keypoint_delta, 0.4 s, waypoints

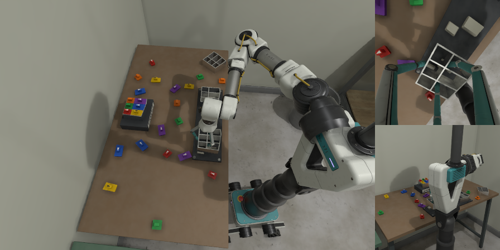R 96 993 489, 0 100 1, 99 0 -10, 55, tips 0 -40 199, 27 15 199, -27 15 198. Base. Camera 1946, 0 86 50, 100 0 0

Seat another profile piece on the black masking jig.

R499500501515500499485499502t500526495i488480494m513480494 B499500500
